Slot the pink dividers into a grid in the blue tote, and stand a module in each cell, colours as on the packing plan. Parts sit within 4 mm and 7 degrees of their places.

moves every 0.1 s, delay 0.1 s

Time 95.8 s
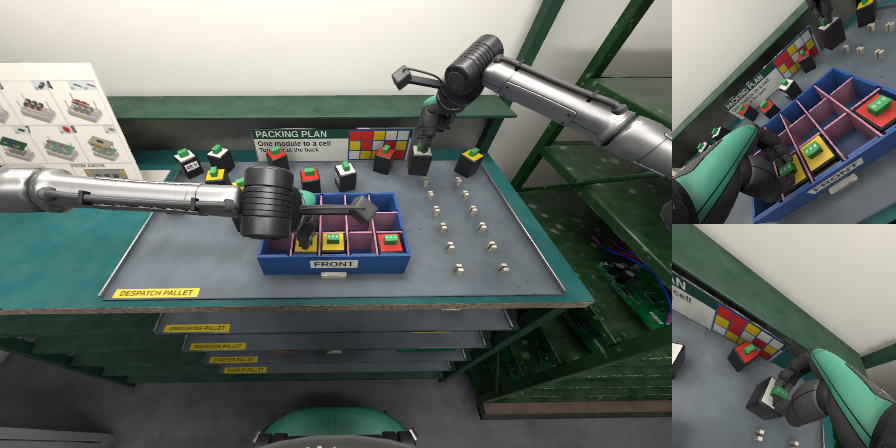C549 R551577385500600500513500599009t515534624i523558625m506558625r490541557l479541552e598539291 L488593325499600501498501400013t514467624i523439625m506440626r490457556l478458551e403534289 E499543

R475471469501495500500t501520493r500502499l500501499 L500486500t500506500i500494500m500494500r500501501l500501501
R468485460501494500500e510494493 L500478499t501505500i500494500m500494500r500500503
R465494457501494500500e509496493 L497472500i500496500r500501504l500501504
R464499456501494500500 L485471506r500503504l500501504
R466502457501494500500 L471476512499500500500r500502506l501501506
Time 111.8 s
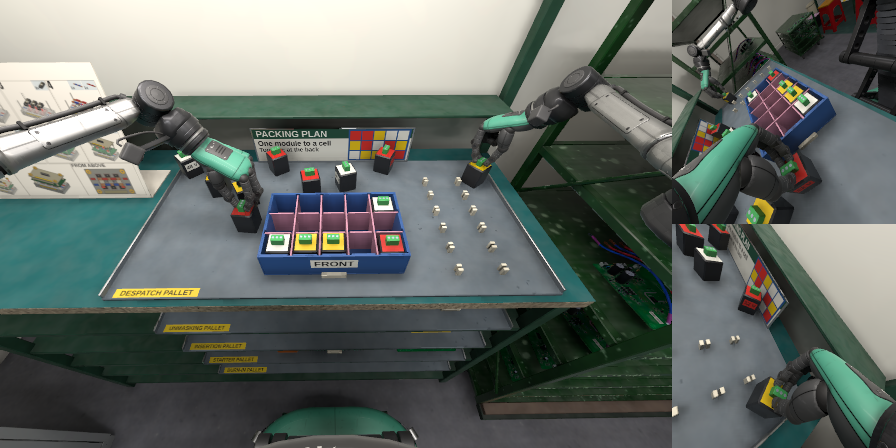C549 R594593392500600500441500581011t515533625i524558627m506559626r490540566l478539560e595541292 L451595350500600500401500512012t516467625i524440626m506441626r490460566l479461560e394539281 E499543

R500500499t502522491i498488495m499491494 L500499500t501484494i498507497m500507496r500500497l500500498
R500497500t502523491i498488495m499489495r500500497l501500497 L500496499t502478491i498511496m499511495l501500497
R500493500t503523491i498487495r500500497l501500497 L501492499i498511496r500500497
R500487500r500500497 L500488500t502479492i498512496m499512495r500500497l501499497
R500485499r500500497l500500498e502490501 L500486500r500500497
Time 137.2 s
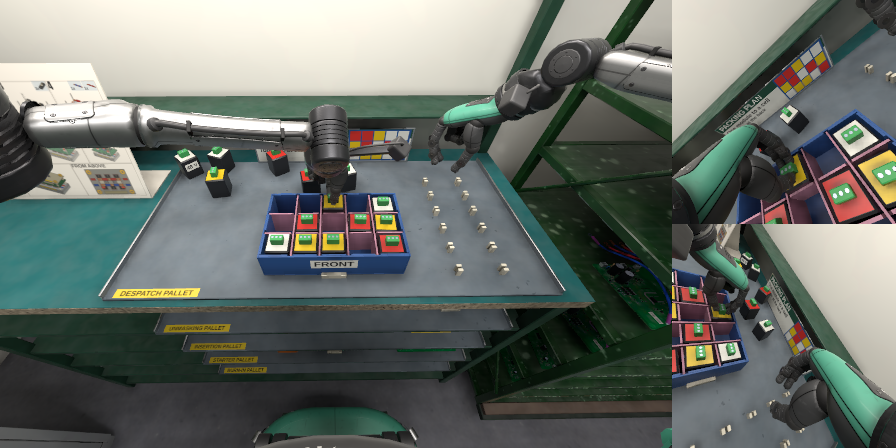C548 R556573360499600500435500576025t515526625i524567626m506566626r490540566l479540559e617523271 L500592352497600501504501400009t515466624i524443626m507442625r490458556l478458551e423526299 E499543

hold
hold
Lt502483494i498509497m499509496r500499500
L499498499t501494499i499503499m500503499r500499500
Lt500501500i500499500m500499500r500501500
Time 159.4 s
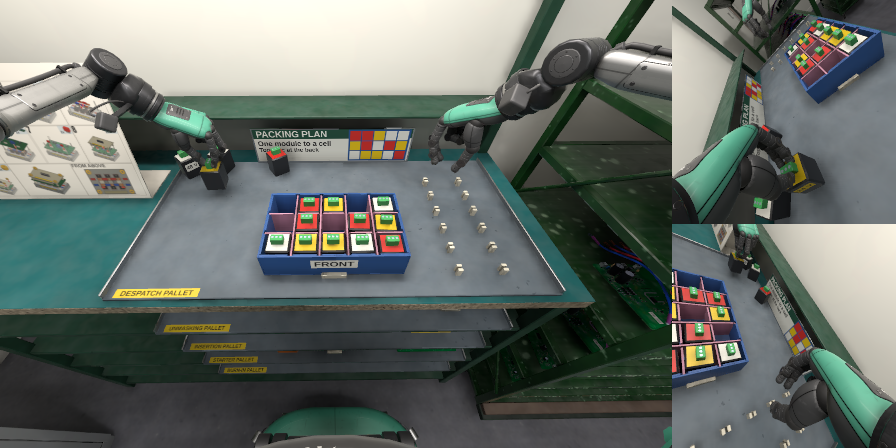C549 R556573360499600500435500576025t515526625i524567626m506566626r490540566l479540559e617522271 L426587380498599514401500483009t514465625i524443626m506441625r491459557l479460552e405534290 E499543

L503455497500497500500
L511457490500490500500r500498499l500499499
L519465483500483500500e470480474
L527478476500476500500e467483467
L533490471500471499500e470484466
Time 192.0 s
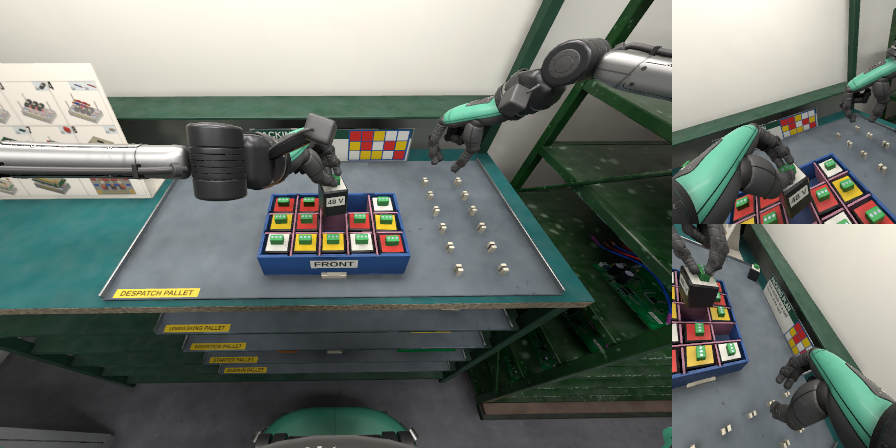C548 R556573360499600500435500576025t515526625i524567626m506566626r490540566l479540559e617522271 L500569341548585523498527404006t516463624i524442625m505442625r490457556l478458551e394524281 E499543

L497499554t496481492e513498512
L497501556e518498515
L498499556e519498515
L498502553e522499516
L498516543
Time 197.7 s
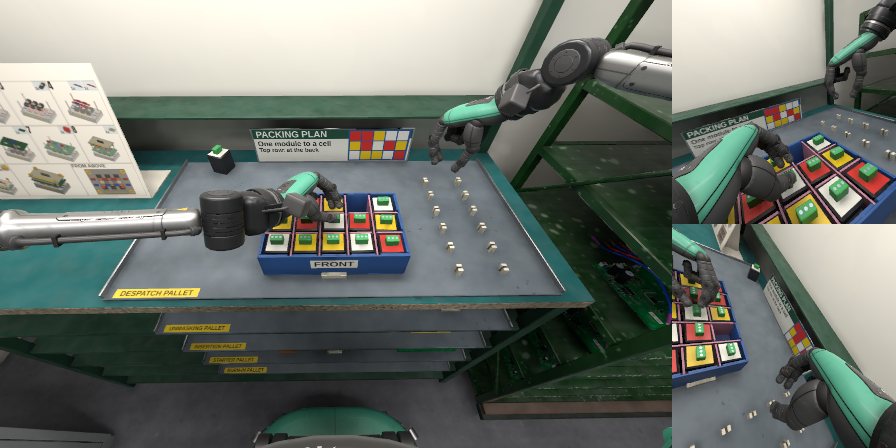C548 R556573360499600500435500576025t515526625i524567626m506566626r490540566l479540559e617522271 L500588339557581518484532407013t514466624i524439625m505438625r490457556l478458551e391539277 E499543

L482474511497491501500t500513501i500488501m501488501r500502507l500501504
L470483519496484501500t500517500i500484500m501484500r500500504l500501503
L460493524495479501500t501519500i500482500m500482500r500500502l500500502
L455499527495477501500i500488500m500489500r500500502
L455499528495477501500m500494500l501500502e496495495
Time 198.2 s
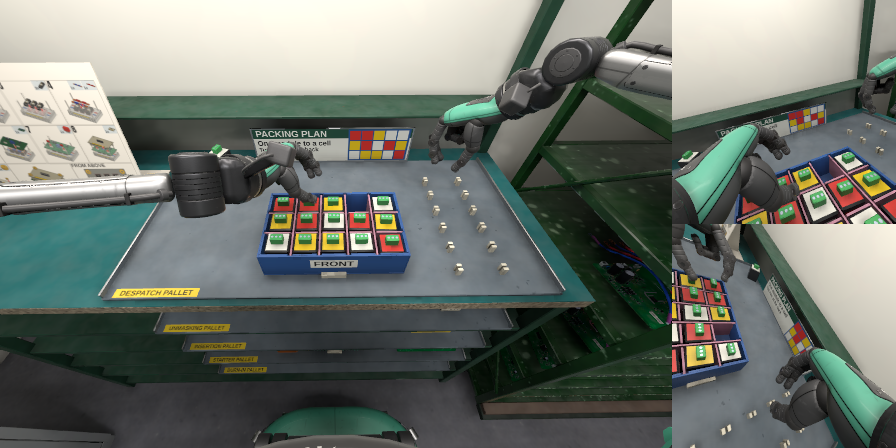C549 R556573360499600500435500576025t515526625i524567626m506566626r490540566l479540559e617522271 L488578346551582525504527404048t515484624i524421625m506421626r490459562l478460556e388532274 E499543

L456500528495477500500t500503500r500500502e500494499
L456499529495476500500r500500502l500500502
L455500528494476500500
L455499528494476499500
L455499529495477499500r500501501
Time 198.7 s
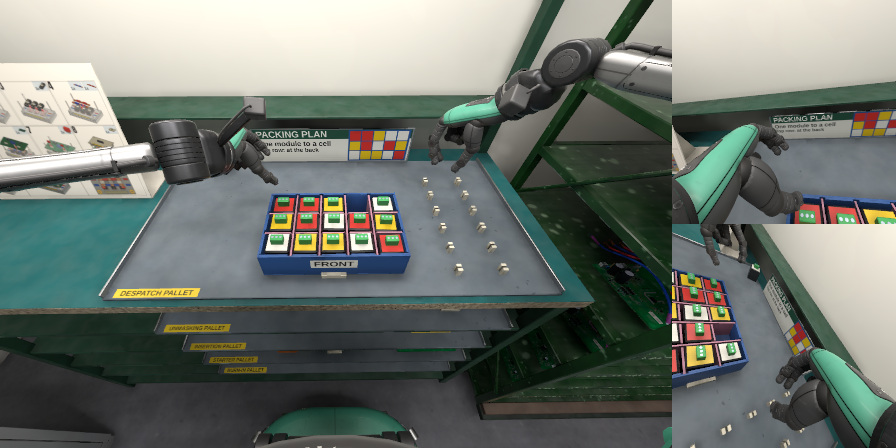C548 R556573360499600500435500576025t515526625i524567626m506566626r490540566l479540559e617522271 L464578362538585536544517412062t515492624i524415626m506415626r490459565l478460559e387530273 E499543

L456499529495477498500l501501501e507497509
L456499528495477498500e509496511
L456499528496476498500e511496513
L456499529496477497500e512497513
L456500529496477497500e515499516
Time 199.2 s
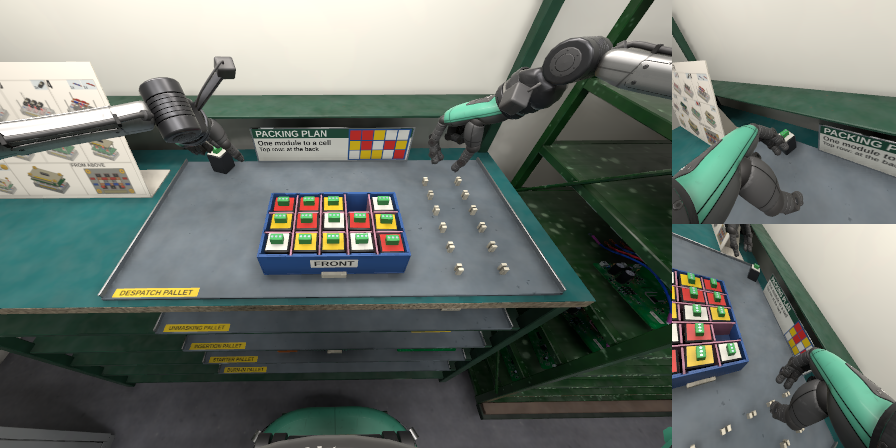C549 R556573360499600500435500576025t515526625i524567626m506566626r490540566l479540559e617522271 L440578377525588541577508437062t515492624i524415626m506415626r490460566l479461560e390529278 E499543

L459505530497479497500e517502517
L465513530498482497500e520506519
L478520529499488498500
L491525524
L498524518500499501500
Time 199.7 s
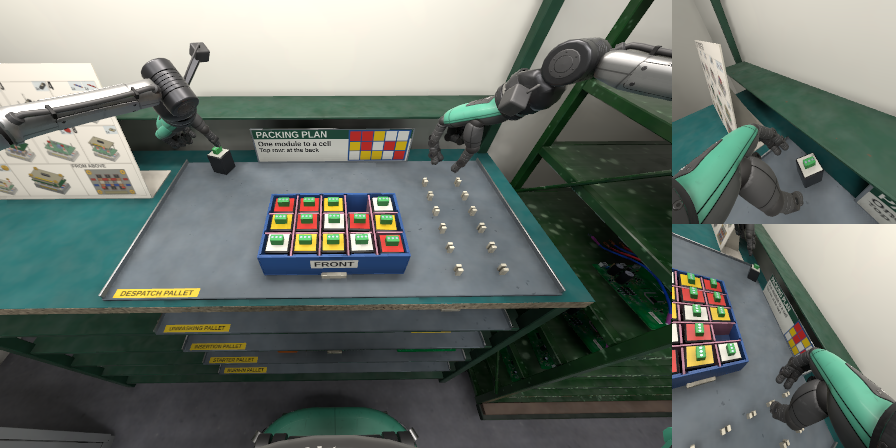C548 R556573360499600500435500576025t515526625i524567626m506566626r490540566l479540559e617522271 L420583393516589542594500466062t515492624i524415626m506415626r490460566l479461560e400531287 E499543

L500518513
L501510507
hold
hold
hold
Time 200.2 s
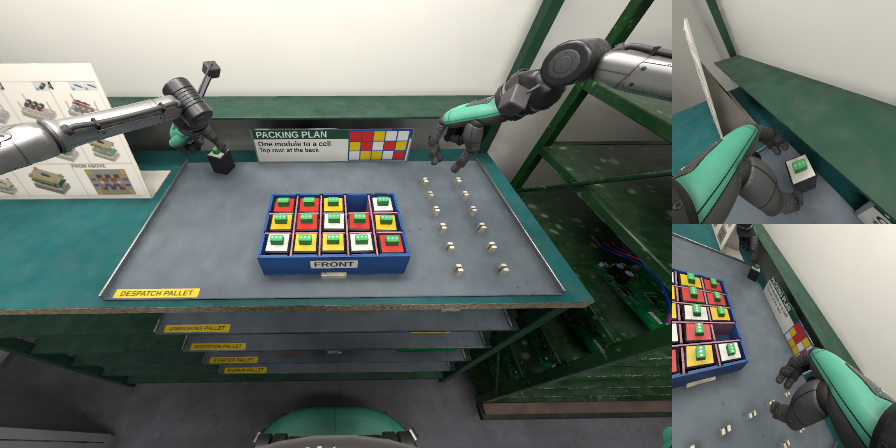C548 R556574360499600500435500576025t515526625i524567626m506566626r490540566l479540559e617522271 L419591399515589542594500467062t515492624i524415626m506415626r490460566l479461560e406535291 E499543

hold
L500507505
L500514509500501499500
L500518510
L499518509t500497500i500502500m500503500
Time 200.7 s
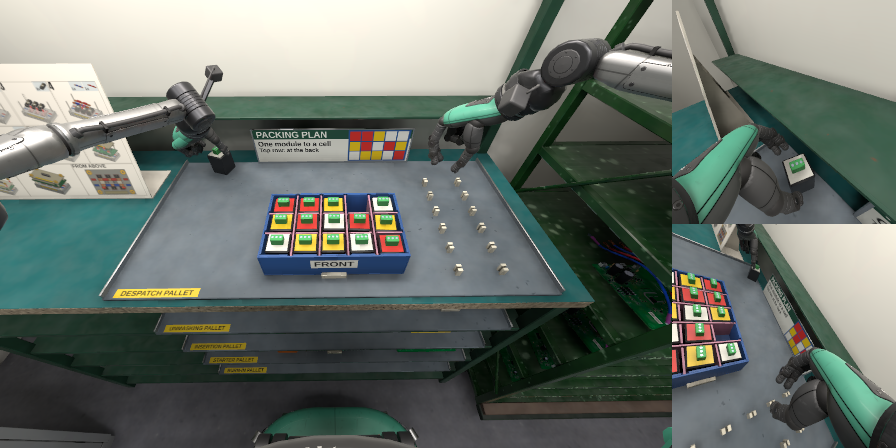C548 R556573360499600500435500576025t515526625i524567626m506566626r490540566l479540559e617522271 L420594401515589542594500466062t515492624i524415626m506415626r490460566l479461560e408537292 E499543

L500517505t500494500i500504500m500505500
L500513502i500504500m500505500
L500507500t500495500i500505500m500505500
Lt500496500i500505500m500505500
Lt500496500i500505500m500506500
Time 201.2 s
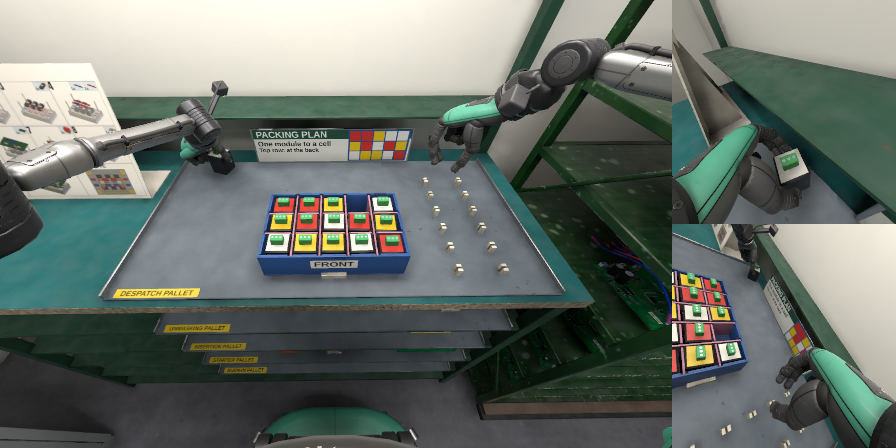C548 R556574360499600500435500576025t515526625i524567626m506566626r490540566l479540559e617522271 L419602403516589542594500466052t515486624i524419626m506420626r490460566l479461560e411541294 E499543

Lt500496500i500505500m500506500
Lt500496500i500505500m500506500
Lt500501500i500506500m500500499
Lt500492499i500504499m500504498r500500499l500500499
Lt501483497i499507498m500507497r500500497l500500498
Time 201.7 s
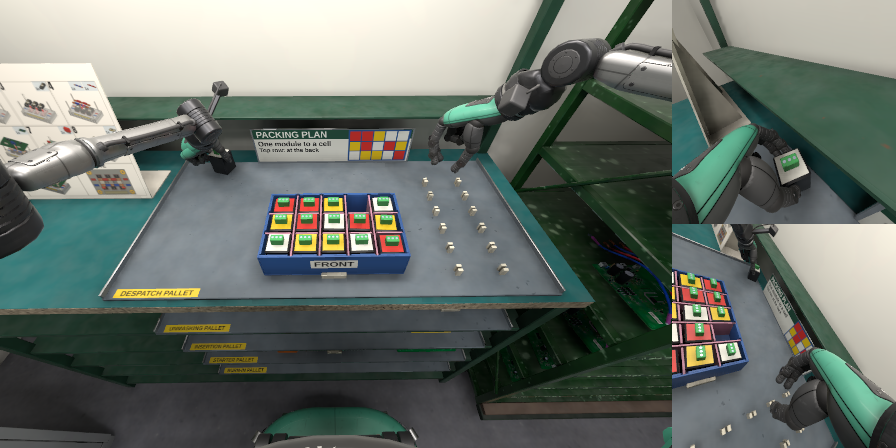C548 R556574360499600500435500576025t515526625i524567626m506566626r490540566l479540559e617522271 L419602403516589542594500466044t515484624i524426626m506426626r490460566l479461560e412541294 E499543

Lt502475495i499509498m500511497l501500497
L500499499i499510498r500500497
L500497495t502477495i499512498m500512497r500500497l501499497
L500495489e488492494
L500495480r500500497l500500498
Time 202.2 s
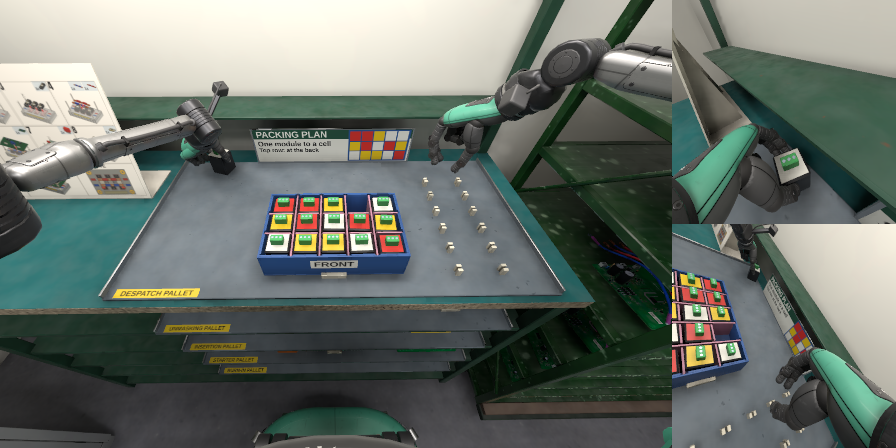C548 R556574360499600500435500576025t515526625i524567626m506566626r490540566l479540559e617522271 L420602402516589542594500466041t515482624i524426625m507426625r491460562l479461556e411541293 E499543

L500497473m499512497r500500497l500500498
L500498471
L500498474r499499497l500499498
L500501482
L500504490
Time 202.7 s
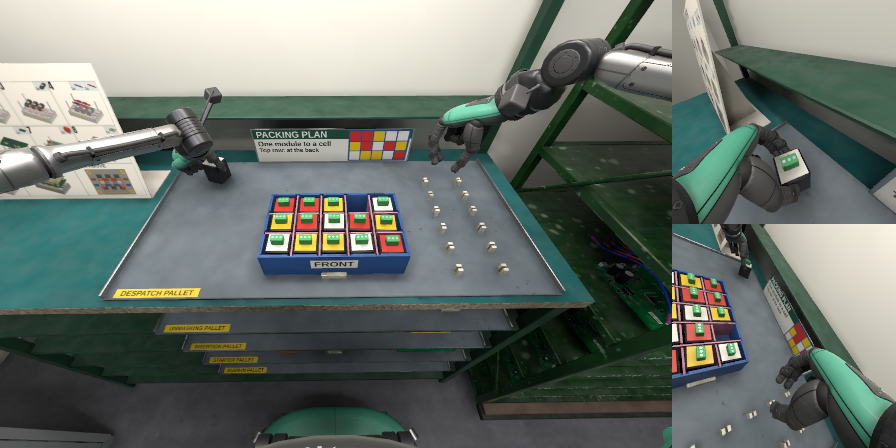C548 R556573360499600500435500576025t515526625i524567626m506566626r490540566l479540559e617522271 L420600390516589543594500466041t515482624i524426625m506427625r491460559l479460553e400538286 E499543

L500504495r500499499l500499499
L500501498
hold
Lr500499499l500499499
R501500500 L500500500t501482497i499508499m500509498
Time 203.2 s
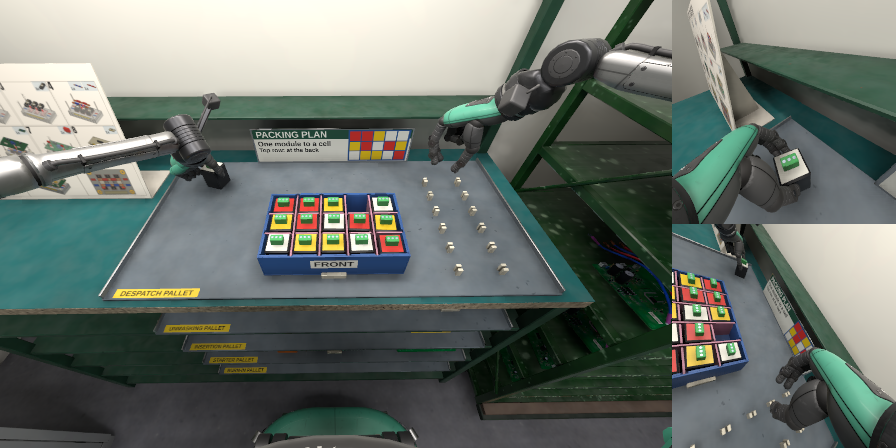C548 R556574360499600500435500576025t515526625i524567626m506566626r490540566l479540559e617522271 L420602387516589542594500466041t515482624i524426625m506427625r490459557l478459552e398538285 E499543

R508500500 L500499500t500494499i500503499m500503499
R516500500 Lt500501500i500499500m500499500r500501501l500501501
R522500500 L500498500t500501500i500499500m500499500
R524500499 L500497500t500502500i500498500m500498500
R521500499 L500490499t500502500i500498500m500498500
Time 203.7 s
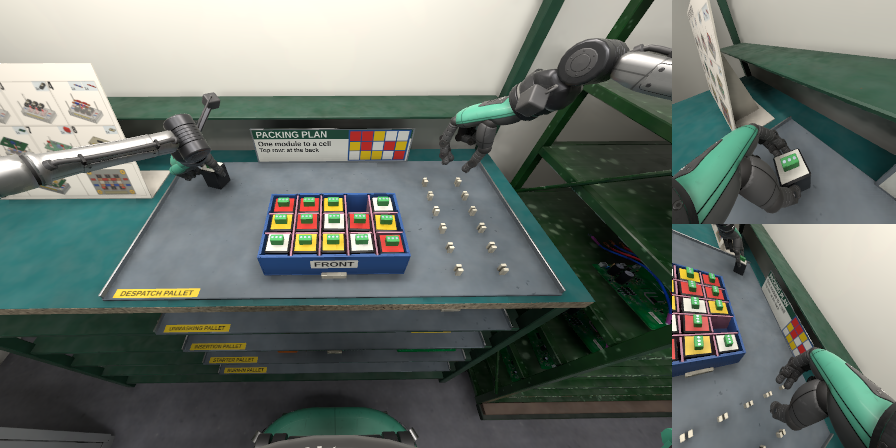C548 R563574361499600500435500576025t515526625i524567626m506566626r490540566l479540559e618524269 L420601387516589542594500466045t515484625i524425626m506425625r490459557l478459552e398538285 E499543

R516499500 L500483499t500505500i500494500m500494500r500500501l501500501
R508499500 L500478500t500508500i500491500m500491500r500500503l500500503e497489498
R503500500 L500477500t500495500i500504500m500504500r500501509l501502507e498488499
L500473500t500487500i500512500m500512500
L501472500i500512500m500512500
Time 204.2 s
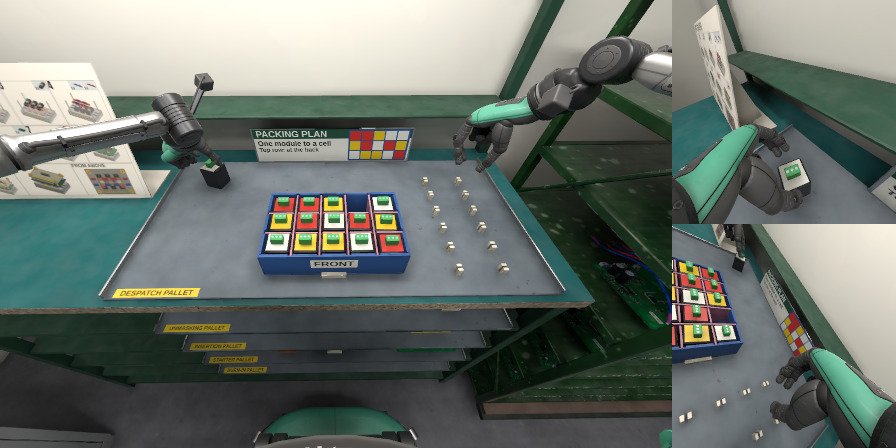C548 R569574361499600500435500576025t515526625i524567626m506566626r490540566l479540559e620525266 L420592387516589542594500466051t515487625i524421626m506421626r490460563l478460557e397534284 E499543

L501477500496500502500t500496500i500501500m500501500
L501483502491500504500t500495499i499503499m500503499r500499499
L501490503488500505500t500499500i500504500m500503500r500499500
L502494504487500505500t500496500m500505500
L502497504486499505500t500499500i500501500m500501500
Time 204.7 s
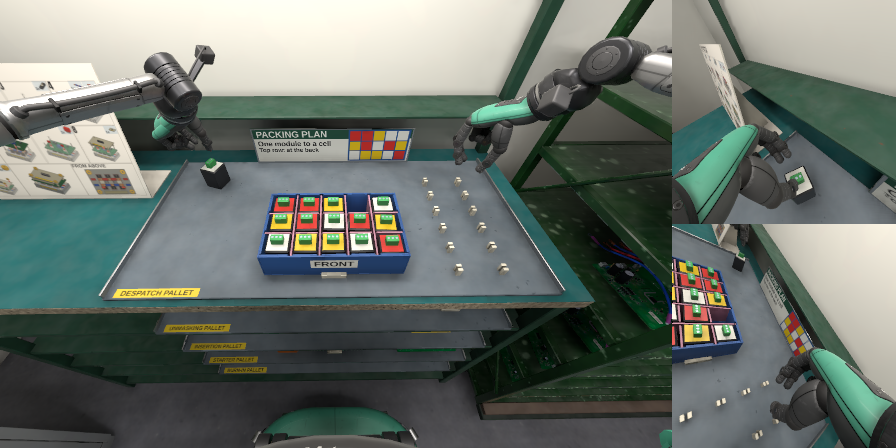C548 R569574361499600500435500576025t515526625i524567626m506566626r490540566l479540559e620525267 L420582388511595531594500466030t515476624i524432625m506431625r490460566l479461559e400530287 E499543

L502499503486499505500t500492499i499503499m500503499r500500499l500500499
L502500503486500505500t500499500i500501500m500501500r500501500l500500501
L502501503487500505500t500496499i500503499m500503499r500500499l500499500
L501505503488499504500t500502500i500499500m500499500r500500501l500500501
L501508502491499504500i500499500m500499500
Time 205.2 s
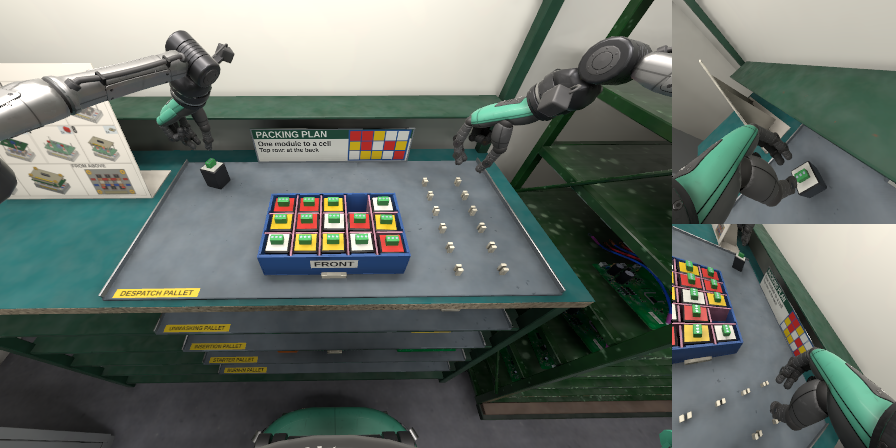C548 R569574361500600500435500576025t515526625i524567626m506566626r490540566l479540559e620525267 L421583389502600506594500466022t515471624i524435625m506434625r490460566l479461559e413529295 E499543

L501507501495500502500
hold
hold
hold
hold
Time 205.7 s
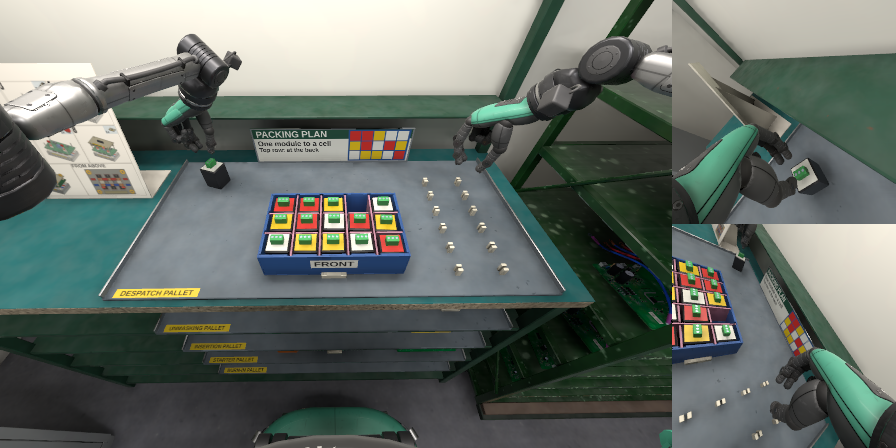C548 R569574361499600500435500576025t515526625i524567626m506566626r490540566l479540559e620525267 L421585389500600500594500467025t515473624i524433625m506433625r490460566l479461560e420530298 E499543

hold
L500507501
L500514501
L500519500e502505501
L500518500t500499500i500502500m500502500
L500514500t500496500i500504500m500504500
